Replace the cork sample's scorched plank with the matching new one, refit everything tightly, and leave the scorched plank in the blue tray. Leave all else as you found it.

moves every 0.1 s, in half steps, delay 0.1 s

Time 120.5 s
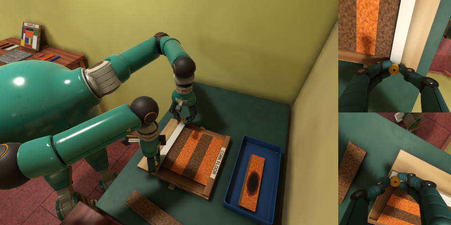C543 R480635335500600499522501598014t500483645i512514646m488515646e413581302 L507636387499600501416499554014t500517645i512487646m488485646e487586458

R498502501500616500500 L504502502500616500500m500502499
R498502501500616500500 L504502502498616501500t500494498
R498502501500616500500 L506502501498616501500
R498502501500616500500e500496500 L504502499499616498500t500493497m500503499
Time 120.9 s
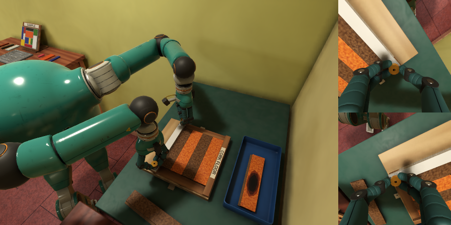C543 R480635335500600499588500547014t500484645i512515646m488516646e413581302 L507636387498600501487499599014t500517645i512486646m488485646e488589458

R500502503500616500500 L504502499499616498500t500492497i500505498m500504499e502508499
R500502503499616498500 L504502499500616500500t500491497e500482500
R501502502499616498500 L505502496500616500500i500506498m500505499e502480499
R500502500502616499500 L505502496497616500500t500492497
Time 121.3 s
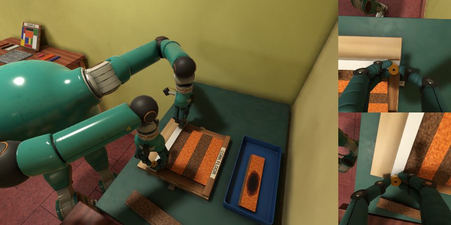C543 R480635336500600498593499463014t500484645i512515646m488516646e413580303 L507636388499600501567500574014t500516645i512486646m488485646e488588458

R501502502502616499500 L505502496497616500500
R501502502500618500500t500506498i500493498 L502502496500618500500e503506500
R500502500500618500500e504494505 L502502496500616500500
R502502499500616500500 L501502494498616501500e503498498
